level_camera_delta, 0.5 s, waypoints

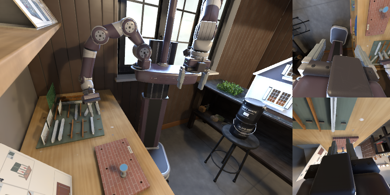R -260 491 663, 37 81 -46, 75 3 66, 30. L 225 205 553, 0 100 0, -99 0 -14, 94. Base. Camera 1448, 5 46 89, 99 -11 0

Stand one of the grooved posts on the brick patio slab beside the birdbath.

R448510569486534487500 L500500501500500500500 B500500500
